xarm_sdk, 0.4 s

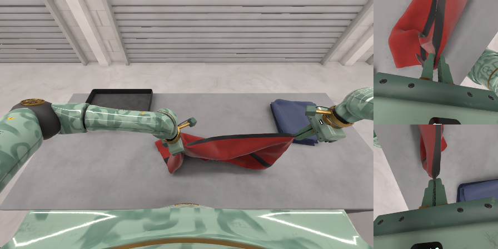R 380 -428 1077, 11 18 -98, 99 1 12, 3. L 372 23 1000, 11 -23 -97, -97 -25 -5, 11. Base. Head 0 54. Camera 93 0 1554, 58 0 -81, 0 -100 0
right.set_servo_cartesian([380.4, -427.7, 1077.4, 173.1, -10.0, 92.0])
right.set_gripper_position(20)
left.set_servo_cartesian([372.5, 23.0, 999.7, -176.9, -14.3, -76.3])
left.set_gripper_position(82)
base.move(0.0, 0.0, 0.0)
head.move(-0.1, 54.3)

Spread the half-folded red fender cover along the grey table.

right.set_servo_cartesian([363.5, -439.8, 1053.7, 175.1, -10.2, 91.7])
right.set_gripper_position(0)
left.set_servo_cartesian([353.6, 5.9, 967.0, -179.1, -15.7, -75.7])
left.set_gripper_position(39)
base.move(0.0, 0.1, 0.0)
head.move(0.1, 54.3)
